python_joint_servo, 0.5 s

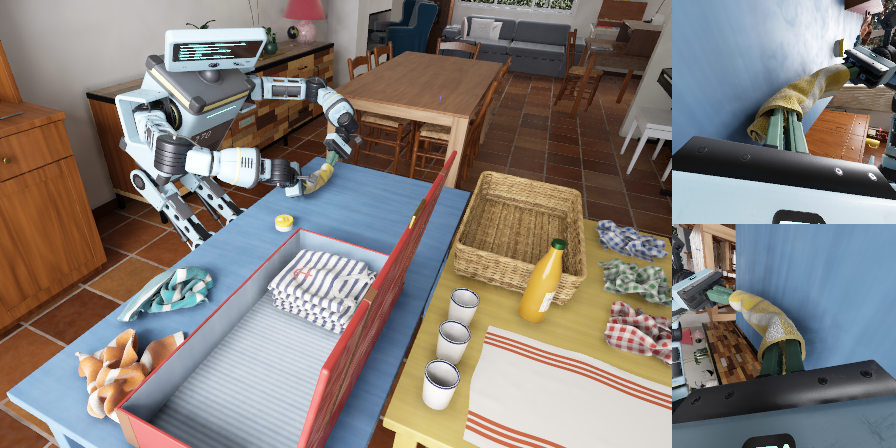R joints 127 39 -107 86 146 -45 172, 587 -77 44, -1 80 -60, 42 -54 -73, 6. L joints 123 43 -100 85 140 -51 173, 589 110 46, -1 -80 -60, -43 -54 72, 5. Torso joints 288. Base. Camera 1235 -1241 740, -34 77 -54, 90 43 4
right.servo_j([2.225, 0.673, -1.873, 1.493, 2.549, -0.786, 3.010])
right.gripper.move(0.006)
left.servo_j([2.147, 0.747, -1.746, 1.482, 2.452, -0.881, 3.016])
left.gripper.move(0.005)
torso.move(0.288)
base.move(0.000, 0.000, 0.000)

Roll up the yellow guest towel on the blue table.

right.servo_j([2.261, 0.697, -1.943, 1.581, 2.554, -0.720, 3.017])
right.gripper.move(0.004)
left.servo_j([2.184, 0.783, -1.824, 1.571, 2.464, -0.815, 3.017])
left.gripper.move(0.004)
